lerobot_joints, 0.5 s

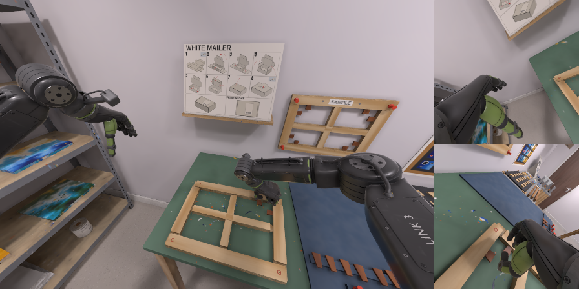R joints 92 19 -115 83 76 -100 155, 515 -184 55, 4 -3 -100, 0 -100 3, 15, tips 17 26 106, 17 68 108, 6 44 74, -10 40 66, -22 39 59. L joints 94 64 -61 103 76 -91 35, 502 332 337, 1 0 -100, -100 0 -1, 96, tips 15 12 123, 21 -106 124, 4 -106 125, -13 -107 122, -28 -104 102. Torso joints 399. Base. Camera 113 7 589, 84 4 -54, 5 -100 0
{"right_j1.pos": 92.4, "right_j2.pos": 18.9, "right_j3.pos": -114.8, "right_j4.pos": 82.8, "right_j5.pos": 76.4, "right_j6.pos": -100.5, "right_j7.pos": 155.2, "right_grip.pos": 15, "right_thumb_x.pos": 17.3, "right_thumb_y.pos": 26.2, "right_thumb_z.pos": 106.4, "right_index_x.pos": 17.4, "right_index_y.pos": 67.8, "right_index_z.pos": 107.5, "right_middle_x.pos": 6.2, "right_middle_y.pos": 43.7, "right_middle_z.pos": 73.9, "right_ring_x.pos": -10.2, "right_ring_y.pos": 40.1, "right_ring_z.pos": 66.3, "right_little_x.pos": -21.5, "right_little_y.pos": 39.0, "right_little_z.pos": 59.1, "left_j1.pos": 93.9, "left_j2.pos": 63.8, "left_j3.pos": -60.9, "left_j4.pos": 102.5, "left_j5.pos": 75.8, "left_j6.pos": -91.2, "left_j7.pos": 34.7, "left_grip.pos": 100, "left_thumb_x.pos": 15.0, "left_thumb_y.pos": 12.0, "left_thumb_z.pos": 123.1, "left_index_x.pos": 21.1, "left_index_y.pos": -105.7, "left_index_z.pos": 124.2, "left_middle_x.pos": 4.0, "left_middle_y.pos": -106.2, "left_middle_z.pos": 125.3, "left_ring_x.pos": -12.6, "left_ring_y.pos": -106.9, "left_ring_z.pos": 121.5, "left_little_x.pos": -28.1, "left_little_y.pos": -104.4, "left_little_z.pos": 102.2, "t1.pos": 399.1, "forward.pos": 0.0, "left.pos": 0.0, "turn_left.pos": 0.0}

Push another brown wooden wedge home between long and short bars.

{"right_j1.pos": 99.9, "right_j2.pos": 40.0, "right_j3.pos": -124.0, "right_j4.pos": 112.9, "right_j5.pos": 56.0, "right_j6.pos": -86.8, "right_j7.pos": 137.7, "right_grip.pos": 15, "right_thumb_x.pos": 17.3, "right_thumb_y.pos": 26.1, "right_thumb_z.pos": 105.9, "right_index_x.pos": 17.4, "right_index_y.pos": 67.8, "right_index_z.pos": 107.5, "right_middle_x.pos": 6.2, "right_middle_y.pos": 43.5, "right_middle_z.pos": 74.2, "right_ring_x.pos": -10.3, "right_ring_y.pos": 40.4, "right_ring_z.pos": 66.2, "right_little_x.pos": -21.2, "right_little_y.pos": 39.1, "right_little_z.pos": 59.1, "left_j1.pos": 93.7, "left_j2.pos": 63.9, "left_j3.pos": -60.9, "left_j4.pos": 102.6, "left_j5.pos": 75.7, "left_j6.pos": -91.0, "left_j7.pos": 34.7, "left_grip.pos": 100, "left_thumb_x.pos": 15.0, "left_thumb_y.pos": 12.0, "left_thumb_z.pos": 123.1, "left_index_x.pos": 21.1, "left_index_y.pos": -105.6, "left_index_z.pos": 124.2, "left_middle_x.pos": 4.0, "left_middle_y.pos": -106.2, "left_middle_z.pos": 125.3, "left_ring_x.pos": -12.6, "left_ring_y.pos": -106.9, "left_ring_z.pos": 121.5, "left_little_x.pos": -28.2, "left_little_y.pos": -104.4, "left_little_z.pos": 102.2, "t1.pos": 400.4, "forward.pos": -0.1, "left.pos": -0.2, "turn_left.pos": 0.0}
